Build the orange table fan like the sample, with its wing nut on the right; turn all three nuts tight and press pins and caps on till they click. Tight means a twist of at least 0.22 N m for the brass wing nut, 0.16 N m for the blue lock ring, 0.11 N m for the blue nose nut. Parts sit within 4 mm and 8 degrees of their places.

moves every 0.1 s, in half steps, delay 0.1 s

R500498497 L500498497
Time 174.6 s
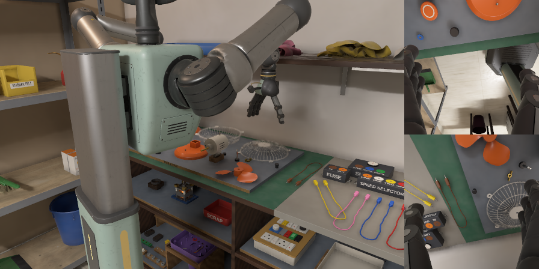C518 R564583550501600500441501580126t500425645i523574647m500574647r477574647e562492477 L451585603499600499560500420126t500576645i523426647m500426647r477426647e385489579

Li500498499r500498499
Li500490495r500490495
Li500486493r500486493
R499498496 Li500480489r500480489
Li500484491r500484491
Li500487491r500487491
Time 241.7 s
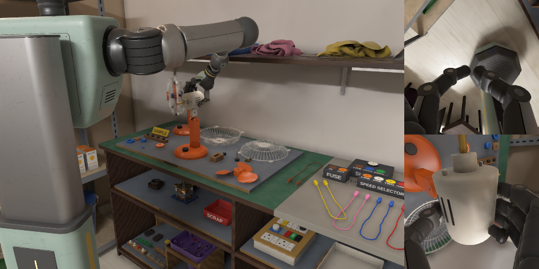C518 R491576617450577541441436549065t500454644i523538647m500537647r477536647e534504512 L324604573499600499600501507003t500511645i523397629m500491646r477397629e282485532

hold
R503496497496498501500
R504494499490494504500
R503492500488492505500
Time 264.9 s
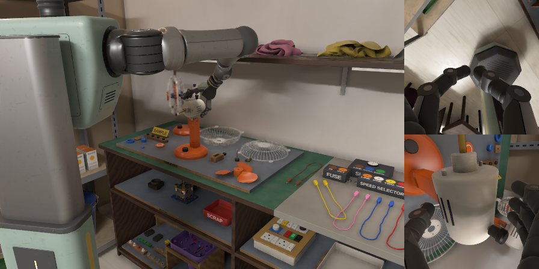C518 R492586617445573541441432544100t500440645i523558647m500557646r477558646e534511513 L324604573499600499600501507003t500511645i523397629m500491646r477397629e282486532

R516476485
R523466481
R528460477
R529460476
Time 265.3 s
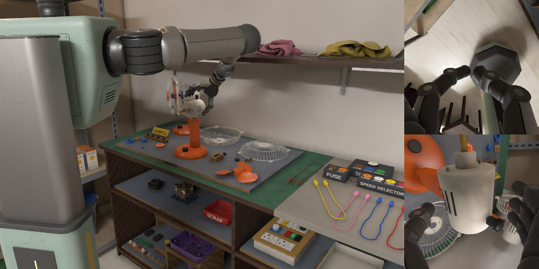C518 R496581614445573541442432544100t500440645i523558647m500557646r477558646e537508508 L324604573499600499600501506003t500511645i523397629m500491646r477397629e282486532

R523466481
R515478487
hold
R502496496
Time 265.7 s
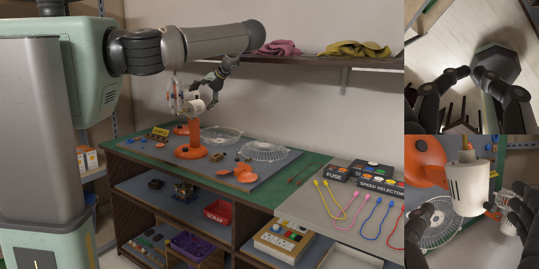C518 R500575611445573541442432544100t500440645i523558647m500557646r477558646e539506505 L324604573499600499600501507003t500511645i523397629m500491646r477397629e282486532

hold
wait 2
Rt500498501i500507499m500503501r500507500
Rt500493501i500522496m500508501r500517497
Rt500488501i500535489m500513501r500532491
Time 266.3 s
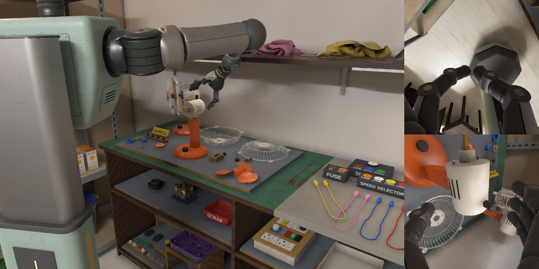C518 R500575611445573541441432544101t500440645i523559646m500558646r477559646e539506505 L324604573499600499600501506003t500511645i523397629m500491646r477397629e282486532

Rt500487500i500534486m500513500r500536485
Rt500490499i500523488r500529485
hold
Ri500506495
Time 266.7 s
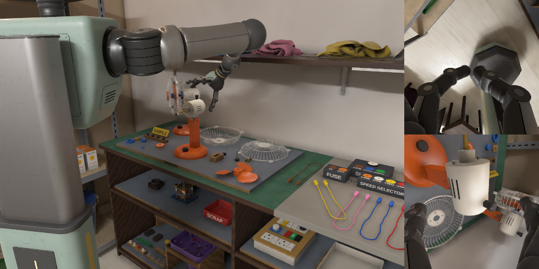C518 R500575611445573541442432544126t500426646i523597633m500574647r477598632e539506505 L324604573499600499600501507003t500511645i523397629m500491646r477397629e282486532

Ri500504497
R502500496t500501500m500498500r500501499
R511510482494502497500t500505500m500495500
R521522464490504492500t500509500m500492500
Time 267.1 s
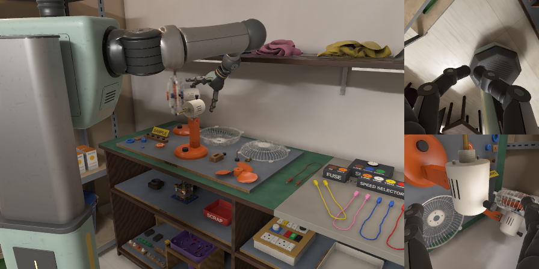C518 R501575611446573541441432544126t500425645i523603629m500573647r477602629e539506504 L324604573499600499600501507003t500511645i523397629m500491646r477397629e282486532

R535536444485506487500t500511500m500490500e512490481
R547548430480508484500t500510499m500490499e511488479
R554560432477512481500t500508499m500490499
R558570445475512479500t500507499m500490499
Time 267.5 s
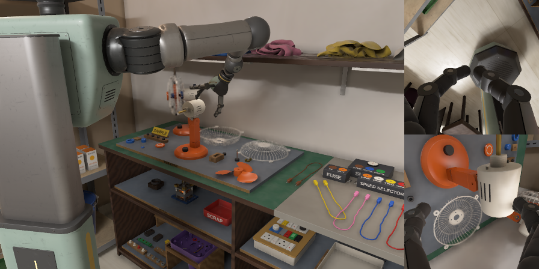C518 R509585598456583534438444555106t500437645i523603629m500561647r477602629e541505499 L324604573499600499600501506003t500511645i523397629m500491646r477397629e282486532

R558574463474512478500t500506500m500490500
R559584473471514475500t500506500m500489500
R562586479472516472500t500507500m500488497
R562586479474516472500t500508500m500488492
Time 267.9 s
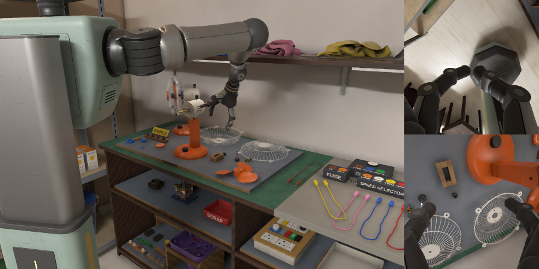C518 R522602590473594519437468571088t500443645i523603629m500549646r477602629e537507507 L324604573499600499600501507003t500511645i523397629m500491646r477397629e282485532

R562584479476516471500t500509500m500488488
R559584479479514471500t500509499m500489487
R545566484484512477500t500509496m500490491
R532548487488508484500t500509493m500496495
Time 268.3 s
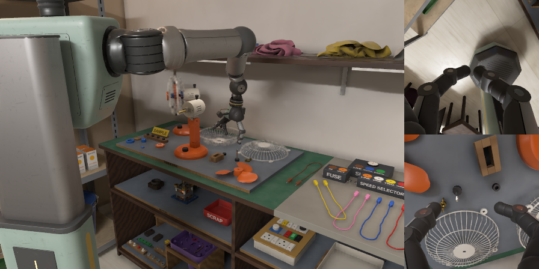C518 R535619586492600506441491580066t500451645i523603629m500534635r477602629e532512516 L324604573499600499600501507003t500511645i523397629m500491646r477397629e282485532

R517522492493504490500t500509490m500497498
Rt500509487m500496499
Rt500510489
Rt500509493m500497500
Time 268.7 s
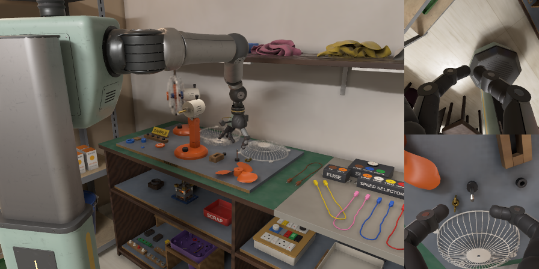C518 R539625585501600500444501583046t500464633i523603629m500528630r477602629e528516520 L324604573499600499600501507003t500511645i523397629m500491646r477397629e282485532

Rt500503502m500494498r500499501
Rt500495504m500500501r500501500
Rt500497500
Rt500501498m500502501
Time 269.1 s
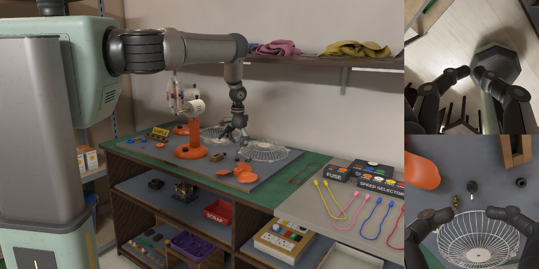C518 R539625585501600500444500583038t500469631i523603629m500524630r477602629e528516520 L324604573499600499600501507003t500511645i523397629m500491646r477397629e282485532

Rt500504497
hold
Rr500501499
Rt500503500
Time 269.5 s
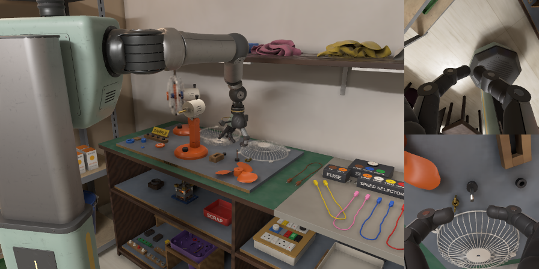C518 R539625585501600500443500582038t500470629i523603629m500526631r477601630e528516520 L324604573499600499600501507003t500511645i523397629m500491646r477397629e282485532

R500504497r500502498
R499514499
R499528499
R500546500
R501558499
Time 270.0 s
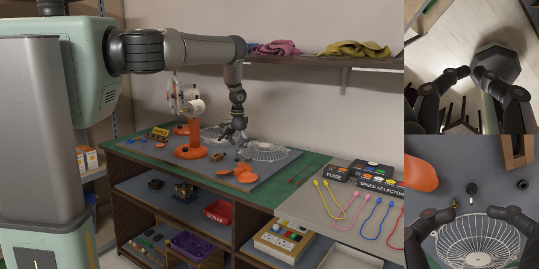C518 R539630585501600500444501583036t500472629i523603629m500526631r477601631e526521522 L324604573499600499600501507003t500511645i523397629m500491646r477397629e282485532

R500558500
R500550500
R499540499501500501500
R500526497e483534505
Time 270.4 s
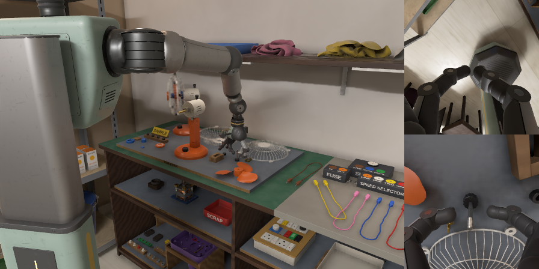C518 R539642586500600500444501583036t500472629i523603629m500526631r477601631e522529525 L324604573499600499600501506003t500511645i523397629m500491646r477397629e282485532

R499514496
R499508496
hold
hold
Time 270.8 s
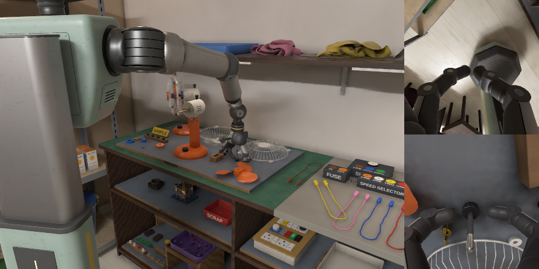C518 R539645585500600500443500582036t500472629i523603629m500526631r477601631e520532525 L324604573499600499600501506003t500511645i523397629m500491646r477397629e282485533

Rm500499500r500501499
Rt500504500m500495500
Rt500508500m500492500
Rt500511500m500489500r500502498
R500498497t500511500m500488500
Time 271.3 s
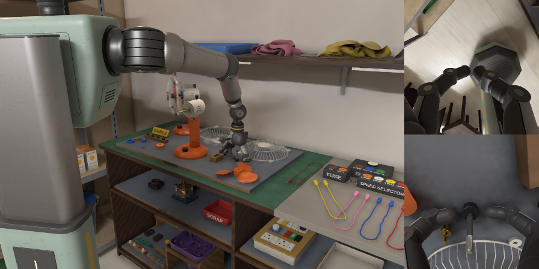C518 R539645586500600500443500583030t500474629i523603629m500522631r477600631e521532525 L324604573499600499600501506003t500511645i523397629m500491646r477397629e282485533

Rt500509500m500495500
Rt500497499m500498499
Rt500501496i500498502m500489493r500500499
Rt500506493i500495505m500481487r500497502
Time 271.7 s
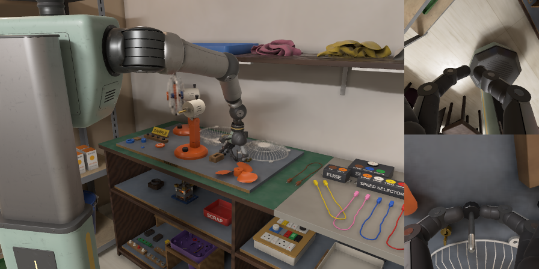C518 R539645586500600500444500583018t500481631i523603629m500517632r477600632e521532524 L324604573499600499600501506003t500511645i523397629m500491646r477397629e282485533

Rt500511492i500492506m500479486r500494504
Ri500493506m500483489r500494505
Rt500513494i500494505m500480489r500494505
Ri500493505r500495504
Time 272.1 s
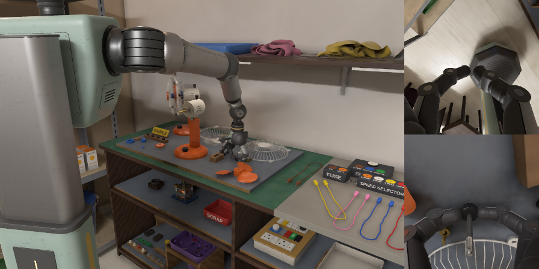C518 R539645586500600501443499582016t500480628i523596635m500514629r477595636e521532524 L324604573499600499600501507003t500511645i523397629m500491646r477397629e282485533

Rr500495504
hold
Ri500493504m500479487r500495504
R502498493 L500500500506502500500
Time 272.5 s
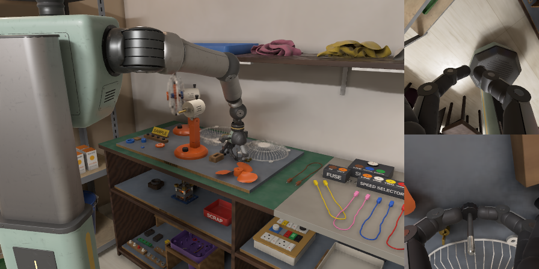C518 R539645586499600501443498582016t500480628i523593637m500514630r477594637e521532524 L324604573499600499600501507003t500511645i523397629m500491646r477397629e282485533

R502492493 L500502500514504498500
R502474493i500493504 L500504500523508495500
R498452491497502497500i500493504 L498504504531512496500
R491434476500512497500i500493504 L497506506537514496500
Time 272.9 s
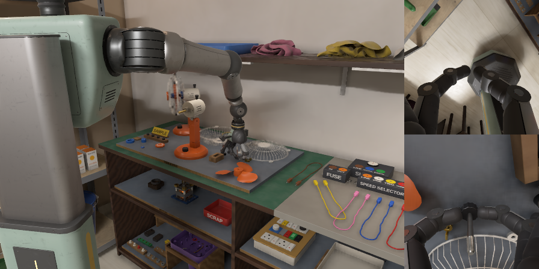C518 R539640585500600500444500583016t500480628i523586641m500514630r477588641e524528522 L324605574502599514600498501003t500511645i523397629m500491646r477397629e275490525

R481430452501524499500i500493504 L498508504540514496500
R477440440503530500500 L499506501536512497500e453582421
R474454439504530502500 L501504501528510498500e475544449
R476464441501530501500 L503504503524508500500
